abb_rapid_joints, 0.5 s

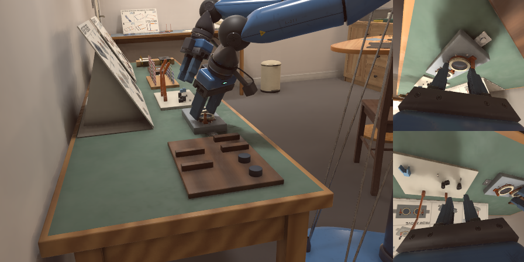R joints 25 3 86 24 -70 -55, 519 -327 84, 46 21 -86, -42 91 0, 26. L joints -30 18 59 18 -52 -38, 522 -98 43, 25 -42 -87, 87 50 1, 46. Torso joints 816. Base. Camera 723 731 302, -20 -92 -35, -97 23 -4
T_ROB_R: MoveAbsJ [25.1,3.3,85.6,24.1,-70.1,-54.6], vmax, fine, tool0;
T_ROB_R: g_MoveTo 25.9;
T_ROB_L: MoveAbsJ [-29.6,17.8,58.9,17.7,-52.3,-38.4], vmax, fine, tool0;
T_ROB_L: g_MoveTo 45.6;
Set_torso [815.5];
Set_base [0.0,0.0,0.0];

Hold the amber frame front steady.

T_ROB_R: MoveAbsJ [25.0,3.7,85.0,24.1,-70.1,-54.5], vmax, fine, tool0;
T_ROB_L: MoveAbsJ [-29.6,19.0,55.0,18.2,-50.3,-39.3], vmax, fine, tool0;
T_ROB_L: g_MoveTo 35.5;
Set_torso [814.4];
Set_base [-0.2,0.0,0.0];
